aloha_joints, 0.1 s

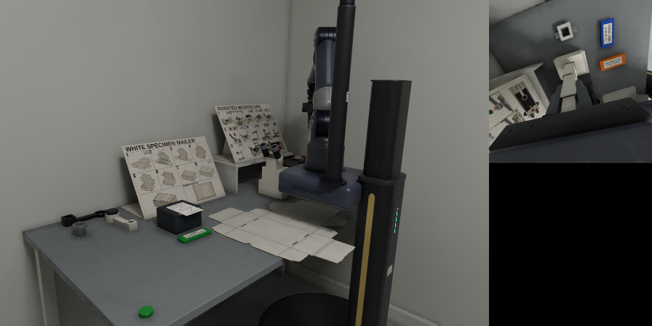R joints 52 32 82 -1 66 39, 342 -367 1064, 0 -1 -100, -100 2 0, 24. Torso joints 571. Base. Camera -572 1160 1265, 65 -72 -22, -74 -67 2
[0.912, 0.553, 1.436, -0.010, 1.146, 0.678, 0.22, 0.571, 0.000, 0.000, 0.000]

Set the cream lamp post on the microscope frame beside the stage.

[0.909, 0.562, 1.451, -0.011, 1.122, 0.691, 0.17, 0.571, 0.000, 0.000, 0.000]
